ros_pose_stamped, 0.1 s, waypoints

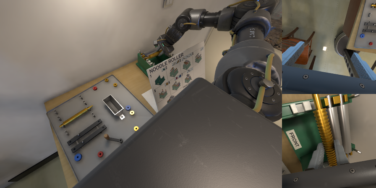R 536 -604 151, 48 -6 -88, 87 -12 48, 24. L 420 399 396, 0 0 -100, -17 -98 0, 110. Base. Head -42 56. Camera 103 -49 670, 42 -37 -83, -67 -74 0
right_pose: {position: {x: 0.5357, y: -0.6040, z: 0.1509}, orientation: {x: 0.730, y: 0.637, z: 0.163, w: 0.187}}
right_gripper: {position: 0.0244}
left_pose: {position: {x: 0.4201, y: 0.3989, z: 0.3962}, orientation: {x: 0.996, y: -0.087, z: 0.000, w: 0.001}}
left_gripper: {position: 0.1100}
base: {forward: 0.0000, left: 0.0000, turn_left: 0.000}
head: {pan: -0.733, tilt: 0.977}

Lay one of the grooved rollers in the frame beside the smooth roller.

right_pose: {position: {x: 0.5364, y: -0.6026, z: 0.1477}, orientation: {x: 0.730, y: 0.637, z: 0.164, w: 0.188}}
right_gripper: {position: 0.0003}
left_pose: {position: {x: 0.4200, y: 0.3998, z: 0.3962}, orientation: {x: 0.996, y: -0.087, z: 0.000, w: 0.001}}
base: {forward: -0.0001, left: 0.0000, turn_left: 0.000}
head: {pan: -0.719, tilt: 0.977}
